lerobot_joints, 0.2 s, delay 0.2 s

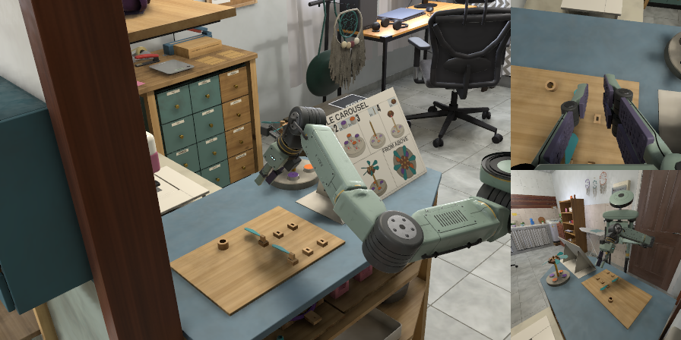R joints -55 97 66 105 95 78 -29, 819 -39 189, 56 -25 -79, -41 -91 0, 20. Torso joints 613. Base. Camera 397 1174 883, 31 -83 -46, -95 -31 -7
{"j1.pos": -54.8, "j2.pos": 96.8, "j3.pos": 66.3, "j4.pos": 105.0, "j5.pos": 95.0, "j6.pos": 77.6, "j7.pos": -28.7, "grip.pos": 17, "t1.pos": 612.7, "forward.pos": 0.0, "left.pos": 0.0, "turn_left.pos": 0.0}

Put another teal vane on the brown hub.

{"j1.pos": -69.6, "j2.pos": 89.8, "j3.pos": 62.6, "j4.pos": 114.6, "j5.pos": 89.1, "j6.pos": 79.9, "j7.pos": -16.7, "grip.pos": 17, "t1.pos": 612.2, "forward.pos": 0.1, "left.pos": 0.0, "turn_left.pos": 0.0}
